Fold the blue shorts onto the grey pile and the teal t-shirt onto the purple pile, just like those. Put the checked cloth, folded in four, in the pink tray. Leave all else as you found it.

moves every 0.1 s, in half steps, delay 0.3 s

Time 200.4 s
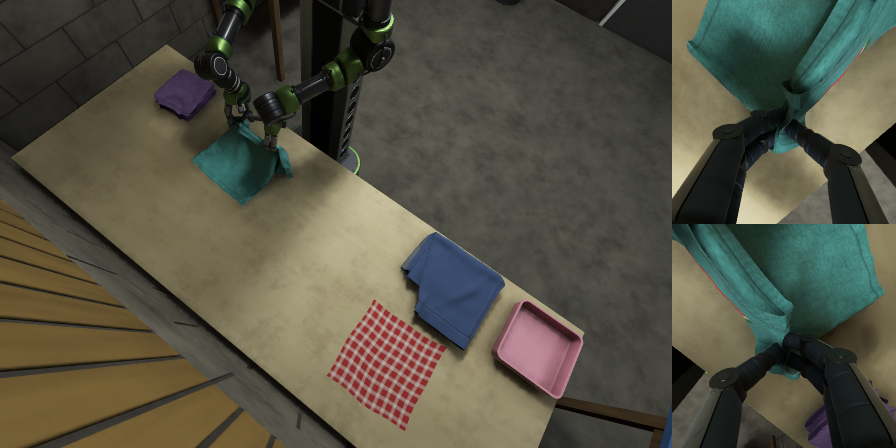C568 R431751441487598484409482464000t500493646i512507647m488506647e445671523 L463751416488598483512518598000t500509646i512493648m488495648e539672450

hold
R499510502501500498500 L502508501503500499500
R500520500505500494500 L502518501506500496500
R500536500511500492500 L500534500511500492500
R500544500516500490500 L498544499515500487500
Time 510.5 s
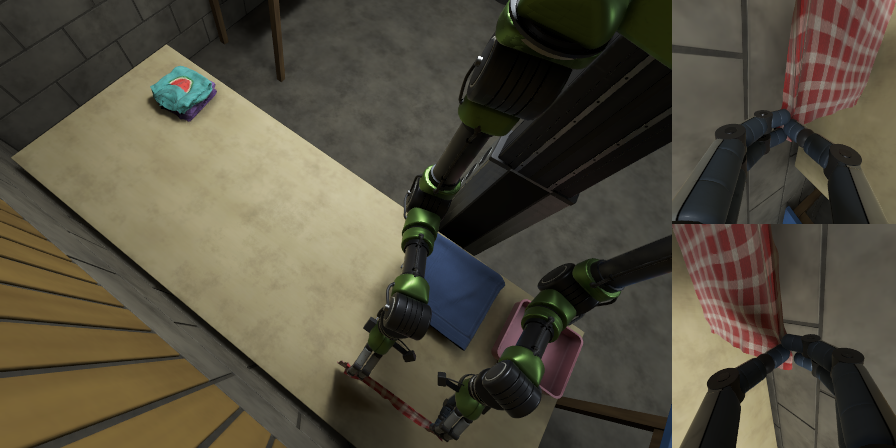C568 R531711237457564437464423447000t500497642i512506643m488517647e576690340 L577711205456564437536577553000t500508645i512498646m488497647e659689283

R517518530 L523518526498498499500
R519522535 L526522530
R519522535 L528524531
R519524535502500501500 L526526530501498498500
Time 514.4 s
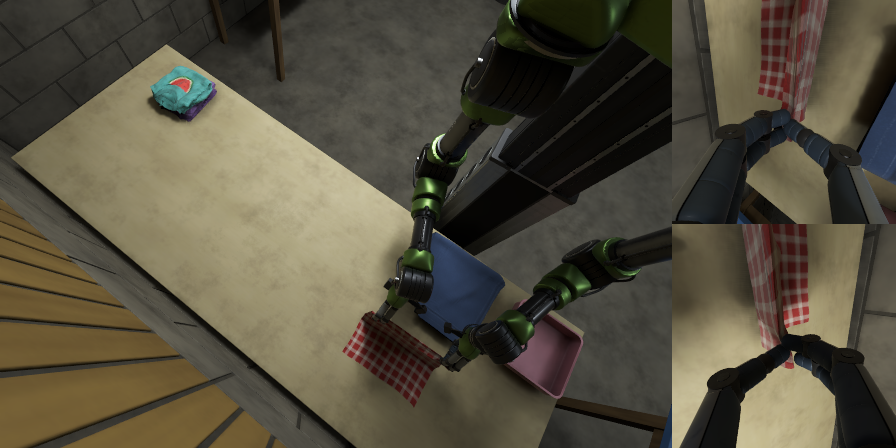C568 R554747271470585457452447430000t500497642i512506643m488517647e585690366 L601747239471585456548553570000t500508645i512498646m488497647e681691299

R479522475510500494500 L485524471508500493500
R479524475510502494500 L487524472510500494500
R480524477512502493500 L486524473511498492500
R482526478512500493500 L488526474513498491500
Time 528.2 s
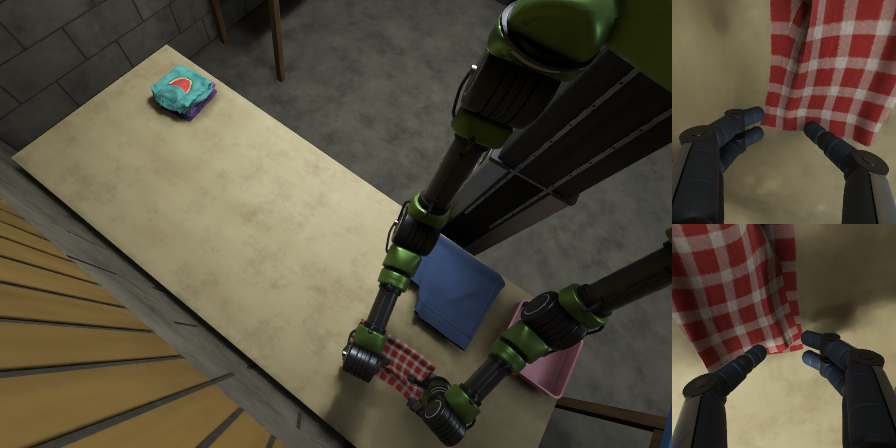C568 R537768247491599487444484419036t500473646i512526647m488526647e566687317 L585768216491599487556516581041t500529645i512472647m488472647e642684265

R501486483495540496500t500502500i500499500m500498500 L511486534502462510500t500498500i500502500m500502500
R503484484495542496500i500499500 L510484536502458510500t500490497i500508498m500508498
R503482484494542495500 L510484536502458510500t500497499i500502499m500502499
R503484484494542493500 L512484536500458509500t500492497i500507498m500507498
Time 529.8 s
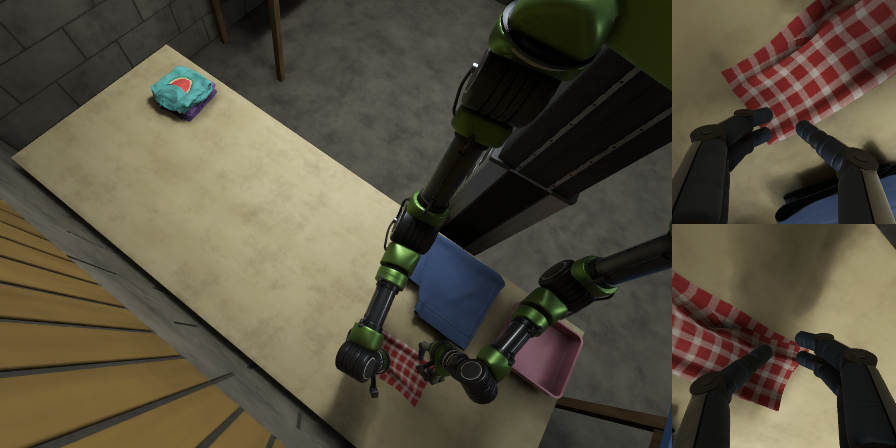C568 R542760235491599491400491498024t500479646i512520647m488520647e565686317 L587760237489598481466514593024t500521645i512480646m488480646e665695287

R535498477509542491500 L475498535510460502500
R533498478509542491500 L476498533510460502500
R534498479509542491500 L476500533510460502500
R533498476509540491500 L476500533509460504500
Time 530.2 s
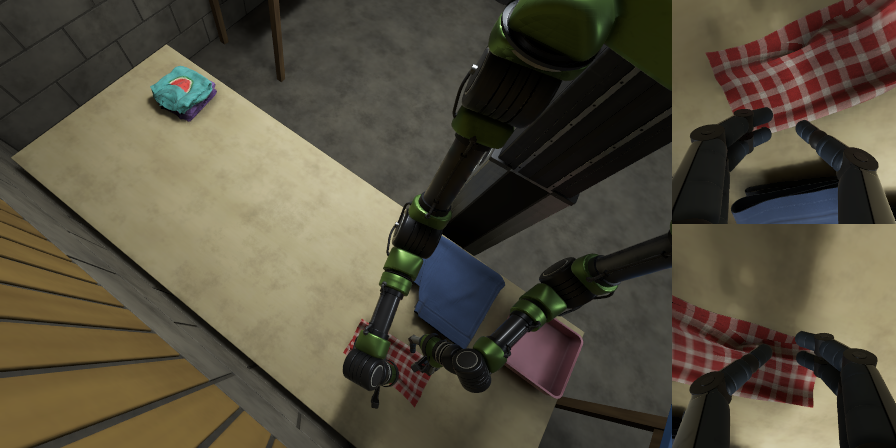C568 R549760231496600499403496522024t500479646i512520647m488520647e566685314 L583760243492599485444508582024t500521645i512480646m488480646e666695289

R531498477508538493500 L478498532507462503500
R526498481505530494500 L483498527507470503500
R518498491504520495500 L489498519505480503500
R509498495501510498500
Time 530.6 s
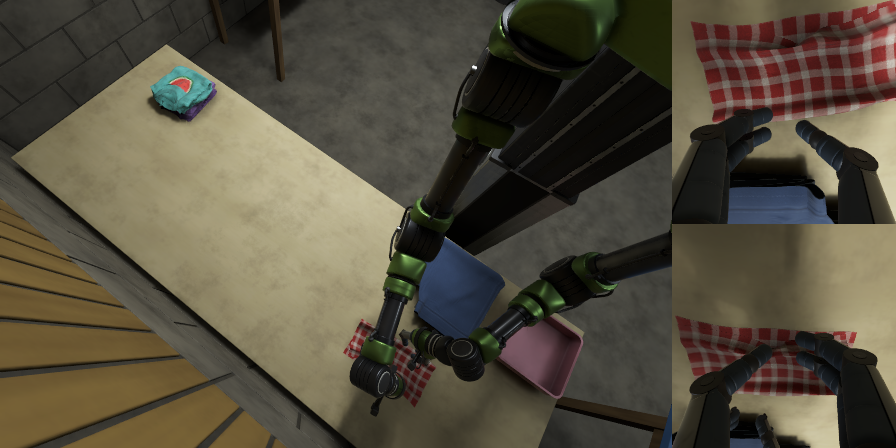C568 R554760227501600505411499546024t500479646i512520647m488520647e566684311 L578761249494599489425503566024t500521645i512480646m488480646e667695290

hold
hold
hold
R501498503500500500500 L500504500500498500500
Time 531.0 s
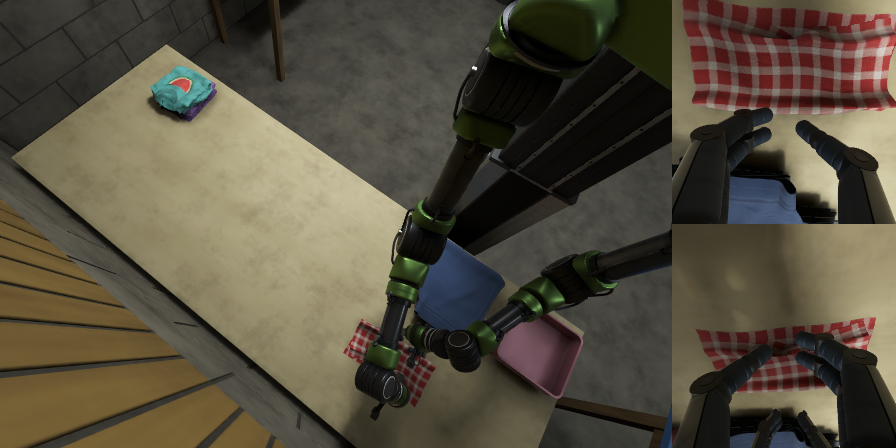C568 R557760224505600507417500556024t500479646i512520647m488520647e567683310 L576760252495599491418501557024t500521645i512480646m488480646e668695291

L497510501501498498500
L496520500504496497500
L493524501506498496500
L494530499507496494500
L492530498506496496500
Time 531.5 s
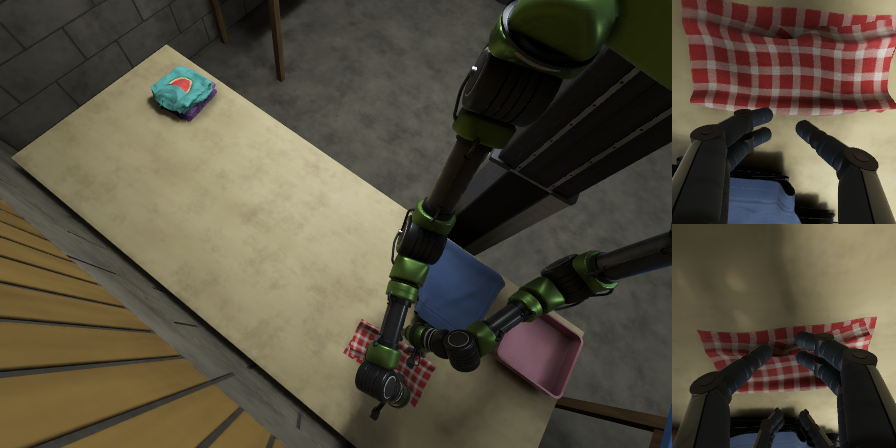C568 R557760225505600507417500556024t500479646i512520647m488520647e567684310 L576762252495600492417501556024t500521645i512480646m488480646e667695290

L492530498506496496500
L495530502506498496500
L497530501
L499530502504500497500
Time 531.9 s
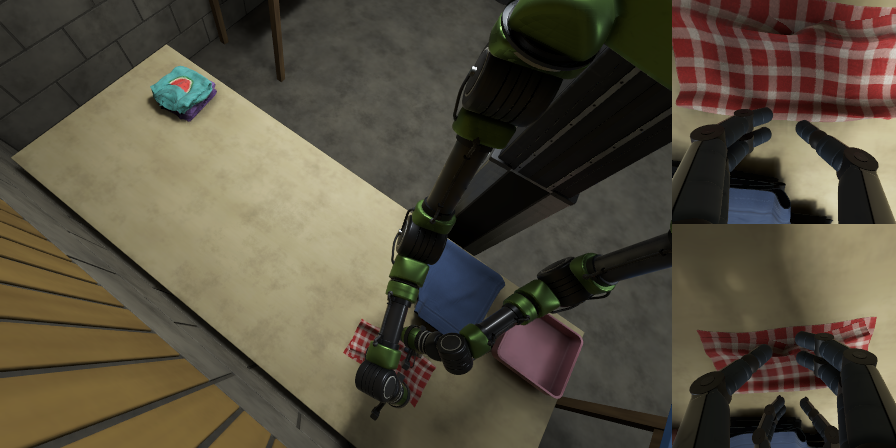C568 R557760225505600507417500556024t500479646i512520647m488520647e567684310 L574767252498600496416501554024t500521645i512480646m488480646e663695288

L500524500
L500518500503500499500
hold
hold
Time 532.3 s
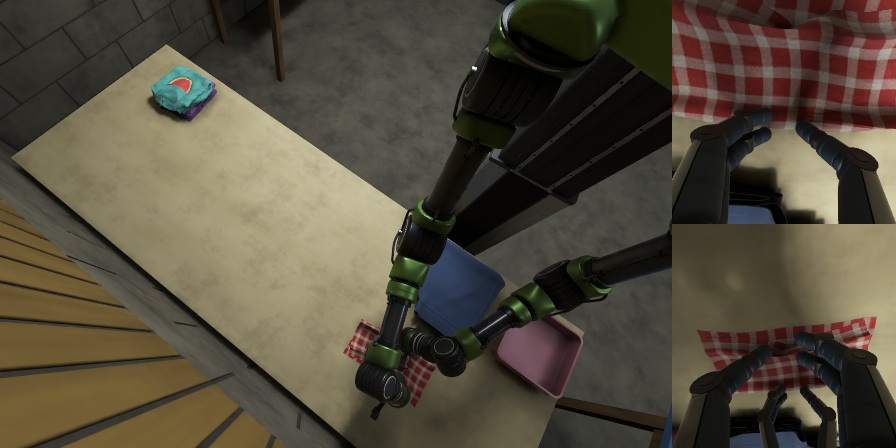C568 R557760225505600507417500556024t500479646i512520647m488520647e567684310 L574773252500600499416501554024t500521645i512480646m488480646e660694286

hold
Lt500497500i500504500m500504500
Lt500496500
Li500504500m500504500
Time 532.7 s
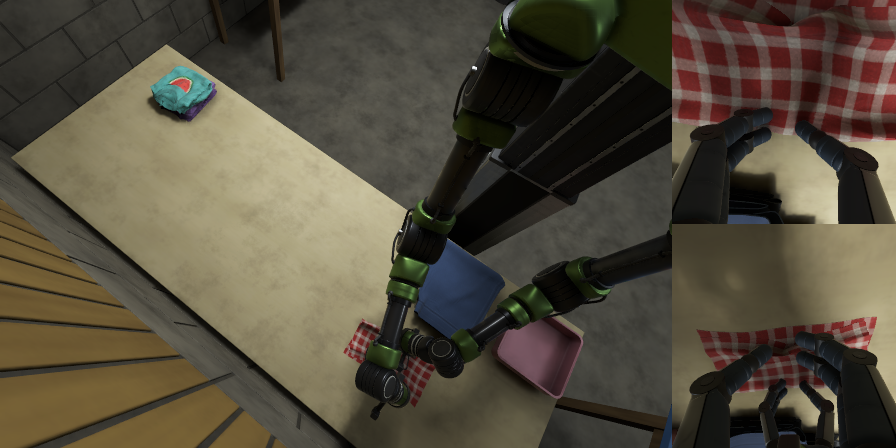C568 R557760225505600507417500556024t500479646i512520647m488520647e567684310 L573774251500600500416500554023t500520645i512480646m488480646e659694286

Lt500496500i500504500m500504500
L503504504t500496500i500504500m500504500
Li500504500m500504500
Lt500496500i500505500m500504500
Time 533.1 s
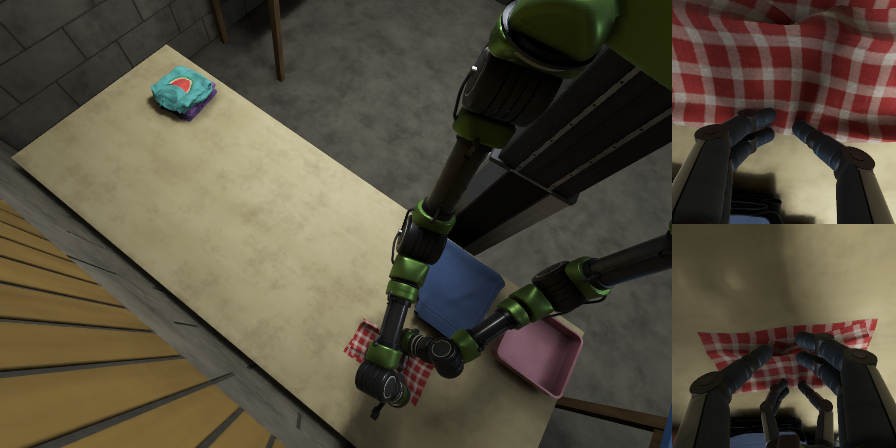C568 R557760225505600507417500556024t500479646i512520647m488520647e567684310 L573774251500600500416500554016t500517645i512484646m488484646e659694286

Lt500496500m500505500
Lt500496500i500505500
L504506502t500496500i500505500m500505500
Lt500496500i500505500m500505500
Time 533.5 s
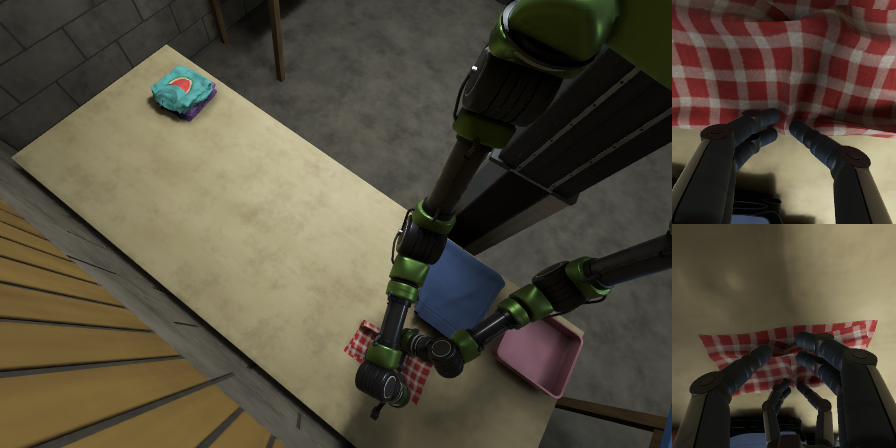C568 R557760225505600507417500556024t500479646i512520647m488520647e567684310 L573774251500600499416500554008t500513645i512489646m488487646e659694286

Lt500496500i500505500m500505500
Lt500496500i500505500m500505500
Lt500496500i500505500m500505500
Lt500501500i500506500m500501500
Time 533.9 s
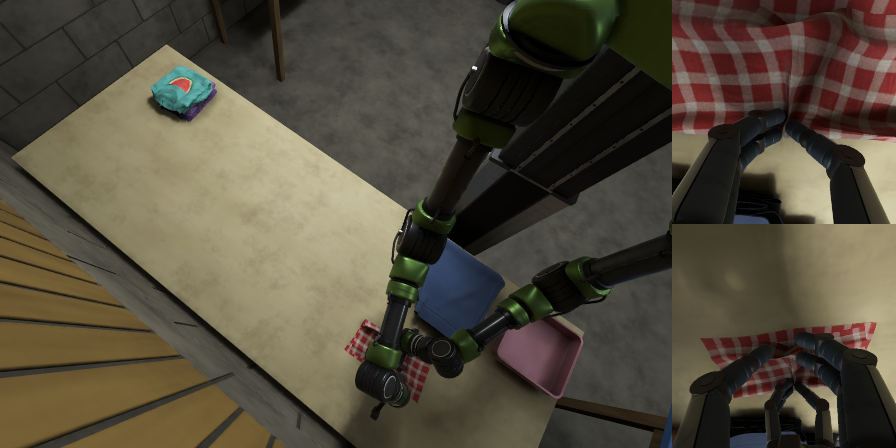C568 R557760225505600507417500556024t500479646i512520647m488520647e567684310 L573774251500600499416500554000t500509645i512493647m488492647e659694286

Lt500491496i500508497m500508497
Lt500481491i500514493m500515493
Lt500475486i500519489m500520490
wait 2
Li500518490
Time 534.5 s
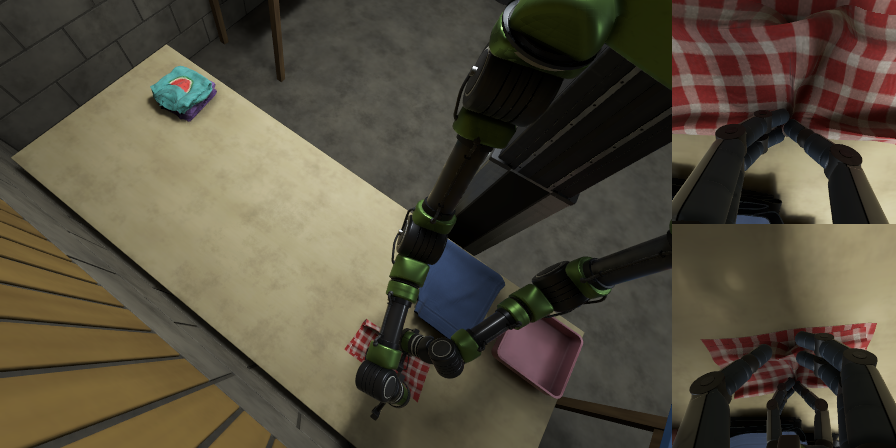C568 R557760225505600507417500556024t500479646i512520647m488520647e567684310 L573774251500600499416501554000t500507645i512497647m488495646e659694286

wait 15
R500504504 L503504504497500501500
R501510507500498500500 L503504504496500503500
R503520512499496502500 L503502504494500504500
R507524514497494501500 L503500504490500506500
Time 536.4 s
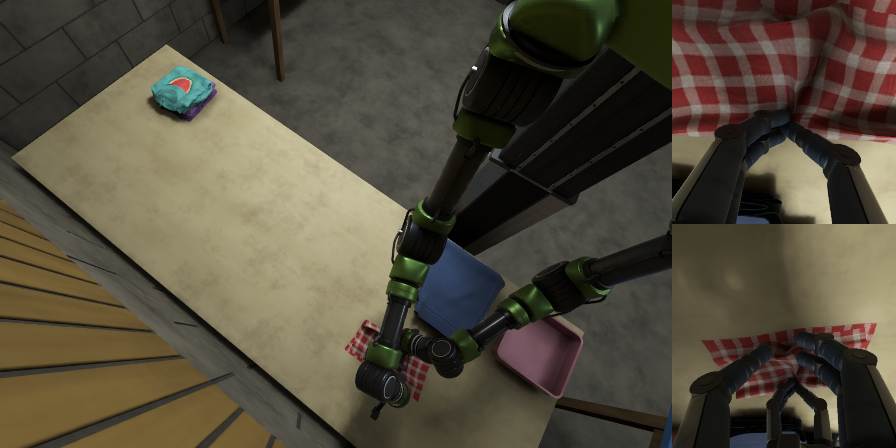C568 R557760225505600507417500556024t500479646i512520647m488520647e567684310 L573774251500600499416500554000t500506645i512497646m488496646e659694286

R506528516497494501500 L503498504488500507500
R506528516497494501500 L502496501488500507500
R505530513 L502496501489500506500
R505530509
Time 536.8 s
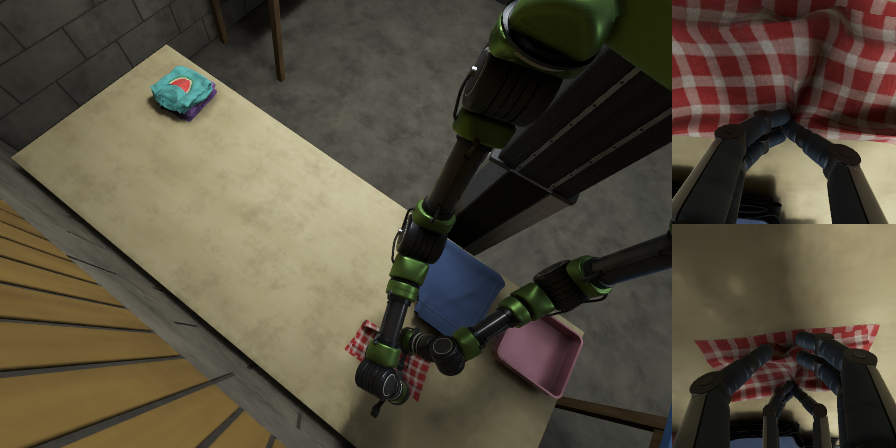C568 R558764226504600507416500554024t500479646i512520647m488520647e567684312 L573774251497600495416500554000t500506645i512497646m488496646e662694288

R504530506497498501500 L501498503495500502500
R504530506
R504526506497500501500 L501500503499500502500
R505520504 L502498501499500502500
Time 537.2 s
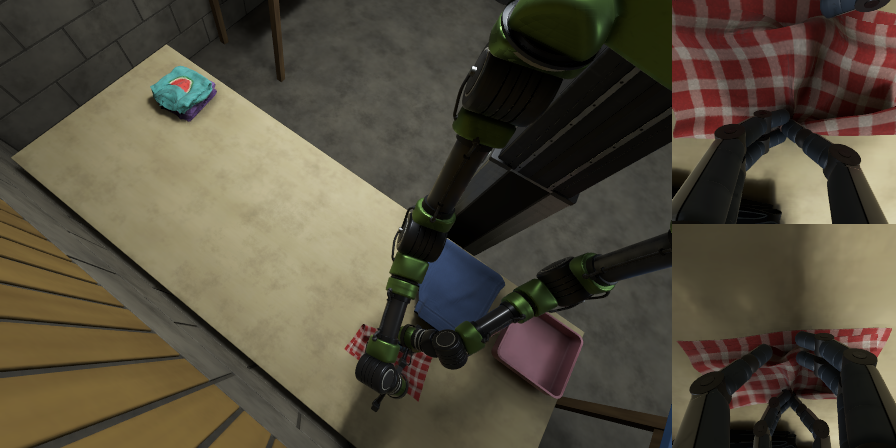C568 R558768228503600506415500553024t500479646i512520647m488520647e568684312 L573773251494599489416501554000t500506645i512497646m488496646e664695289

hold
R502504501499500502500
R501502503
hold
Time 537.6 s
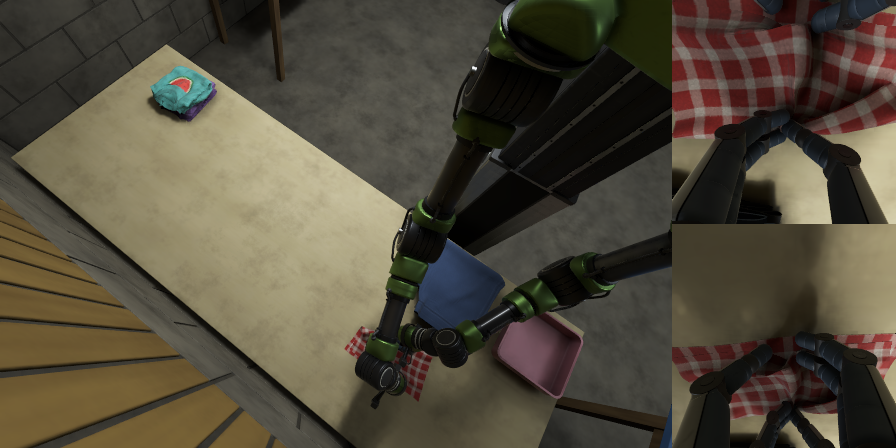C568 R559774229503600505415500552024t500479646i512520647m488520647e567684311 L574773251493599488416501554000t500506645i512497646m488496646e665695290

Rm500501500
Rt500504500i500496500m500496500
Rt500505500i500495500m500495500
Rt500505500
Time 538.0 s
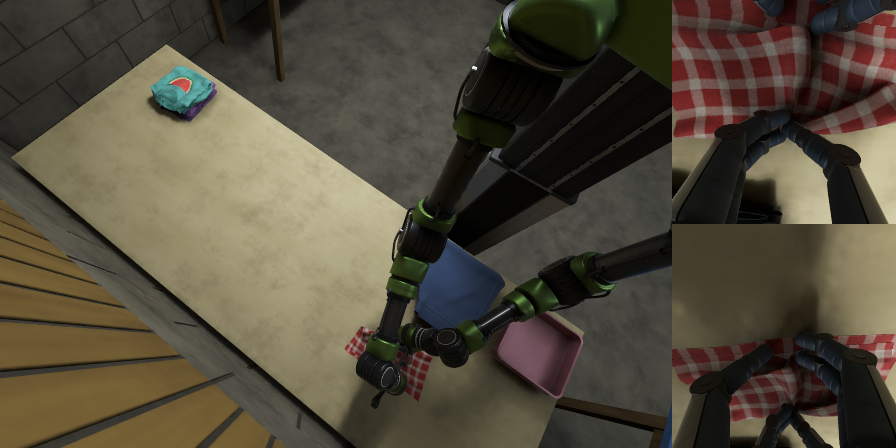C568 R559774229502600504415500552024t500479646i512520646m488519647e568684311 L574773251493599488416501554000t500506645i512497646m488496646e665695290

Rt500505500i500495500m500495500
Rt500505500i500496500m500495500
Rt500505500i500496500m500495500
Rt500506500i500495500m500495500
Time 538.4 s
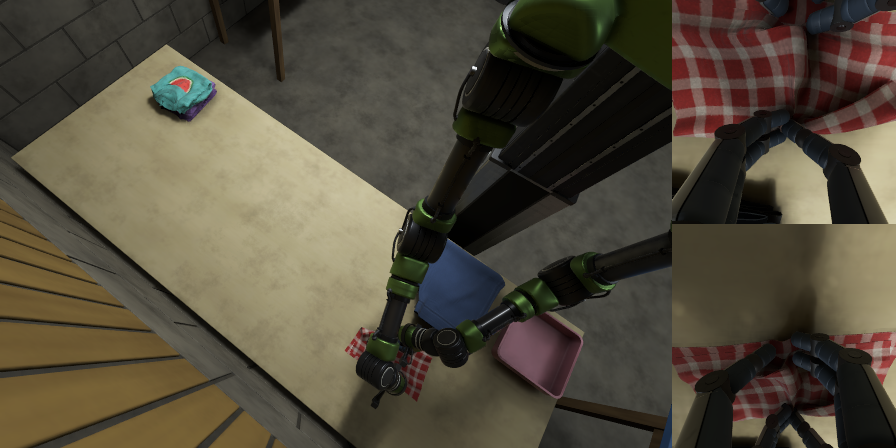C568 R559774229502600504415500552014t500484646i512515646m488515647e568684311 L574773251493599488416501554000t500506645i512497646m488496646e665695290

Rt500506500m500495500
Rt500506500i500495500m500495500
Rt500506500i500495500m500495500
Rt500506499i500495500m500494499
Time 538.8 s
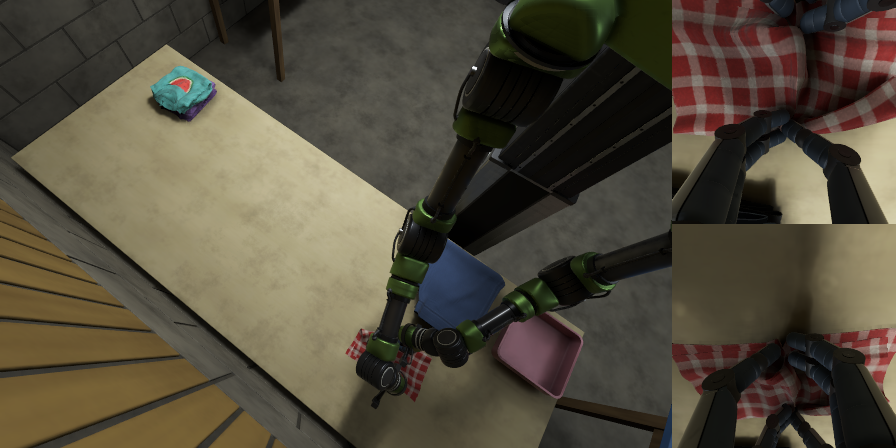C568 R559774229502600504415500552003t500490646i512510646m488510647e568684311 L574773251493599488416501554000t500506645i512497646m488496646e665695290

Rt500506499i500495500m500494499
Ri500495500m500494500
Ri500495500
Rt500511495i500492496m500493496
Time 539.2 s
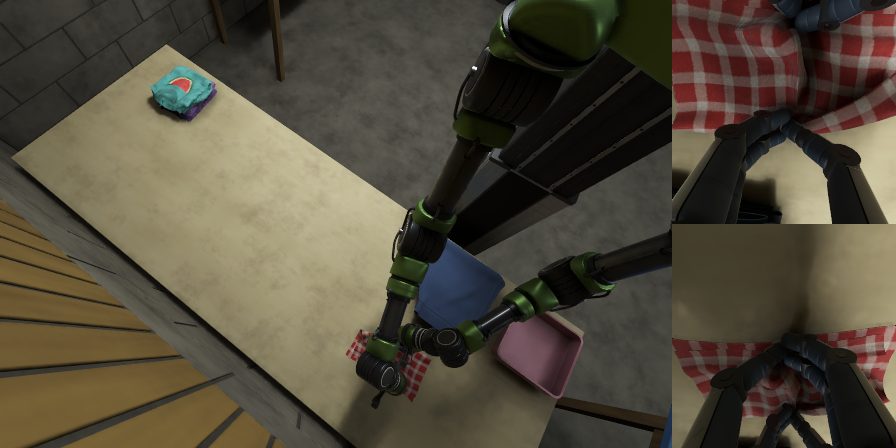C568 R559774229502600504415500552000t500495646i512505647m488506647e568684311 L574773251493599488416501554000t500506645i512497646m488496646e665695290

Rt500520489i500485492m500485492
Rt500527484i500480489m500480489
Ri500480489m500481490
hold
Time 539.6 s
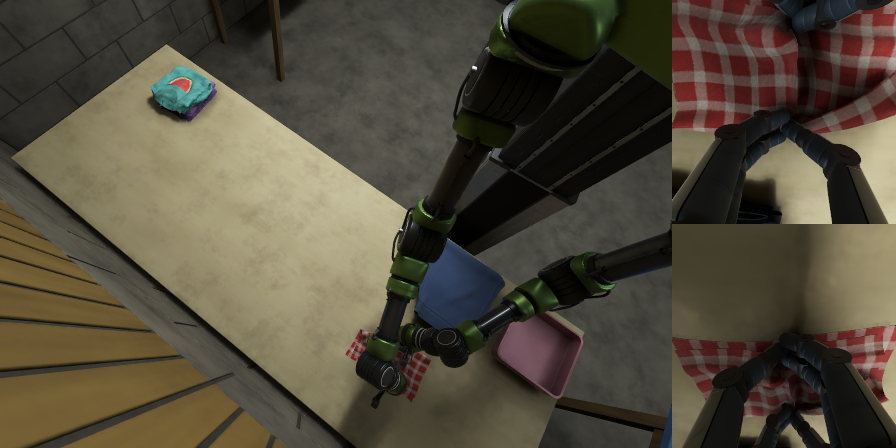C568 R559774229502600504415500552000t500496646i512504647m488503647e568684311 L574773251493599488416501554000t500506645i512497646m488496646e665695290

R503502504t500521486 L501500503
hold
hold
hold
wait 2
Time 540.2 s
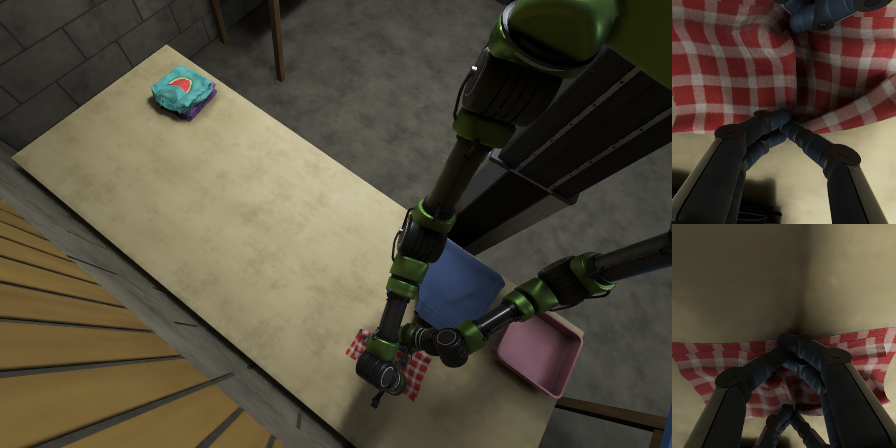C568 R559774229502600504415500552000t500500644i512502646m488502646e568684311 L574773251493599488416501554000t500506645i512497646m488496646e665695290

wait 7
R503498504 L502496501
R503494504 L502492501
R503488504 L502488501
R502482501501500498500 L501484503
R502480501 L501484503
R500480500 L499482502
R499480502 L500482500
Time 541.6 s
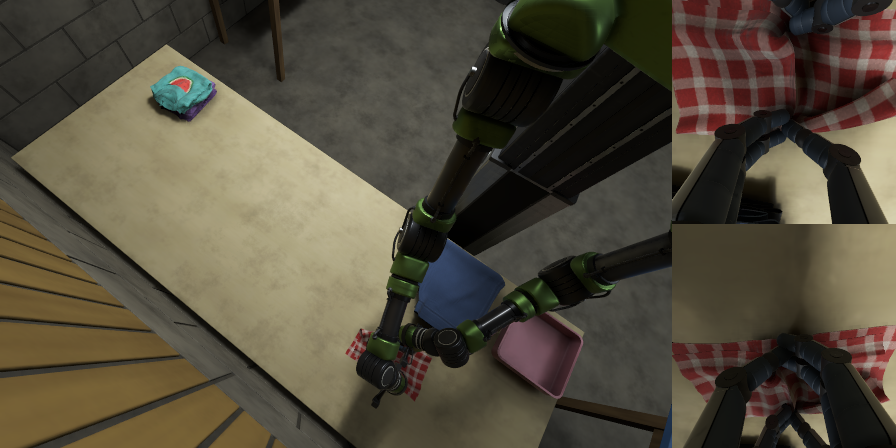C568 R559772229503600505415500552000t500500644i512502646m488502646e568685312 L574772251493599488416501554000t500506645i512497646m488496646e665695290

R499480502503500499500 L502484501
R501484503 L502486501
R502488501 L502488501
R502492501
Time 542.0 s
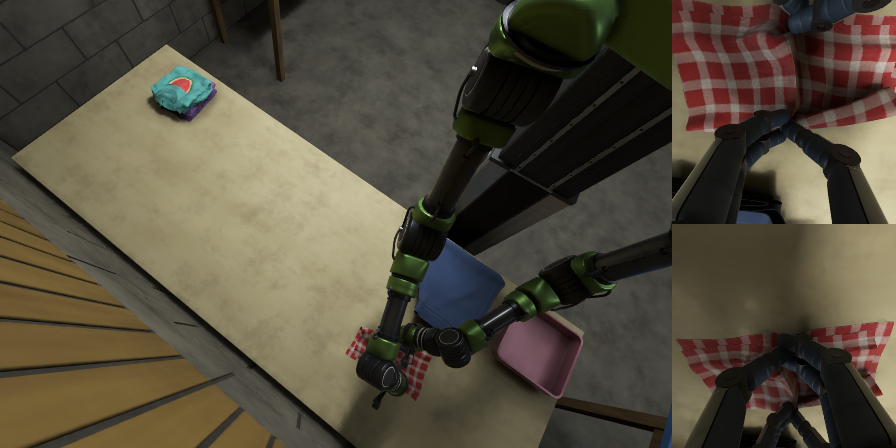C568 R559769229503600505415500552000t500500644i512502646m488502646e568685313 L573769251493599488416501554000t500506645i512497646m488496646e666695290

Rt500494502i500502501m500502501
Ri500503501m500503501
Rt500495501
Ri500502500m500502500
